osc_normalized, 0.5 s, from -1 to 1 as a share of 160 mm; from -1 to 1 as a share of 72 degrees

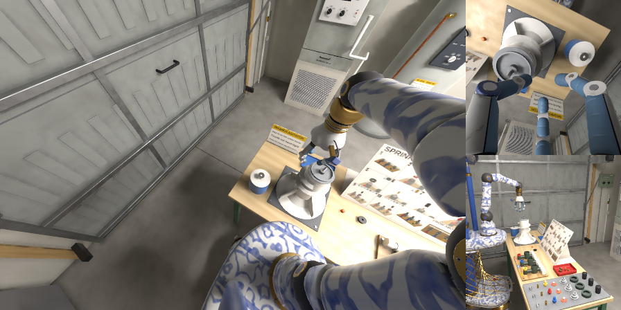R 396 122 1042, 0 -1 -100, 16 99 0, 40, tips 0 -28 146, 24 14 147, -24 14 147. Base. Camera 0 190 1483, 48 31 -82, 54 -84 0

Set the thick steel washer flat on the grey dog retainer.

[-0.180, 0.534, -0.495, 0.003, -0.003, -0.007, 0.44, 0.000, 0.000, 0.000, 0.000, 0.000, 0.000, 0.000, 0.000, 0.000, 0.000, 0.000, 0.000]
